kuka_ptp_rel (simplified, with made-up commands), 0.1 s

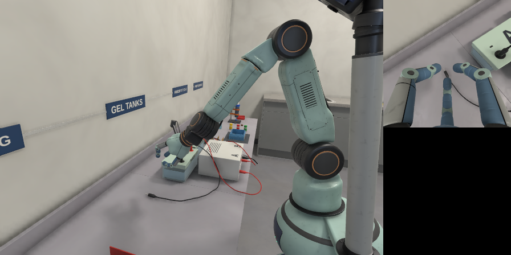R joints -16 6 129 76 -28 86, 496 30 183, 69 -26 -67, -69 -49 -53, 28, tips 0 -22 147, 19 11 147, -19 11 147. Torso joints 220. Base. Camera 163 737 542, 28 -91 -29, -95 -31 3

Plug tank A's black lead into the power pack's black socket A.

PTP_REL {A1 0.25, A2 1.78, A3 0.22, A4 -5.79, A5 0.82, A6 10.78}
GRIP(27.0)
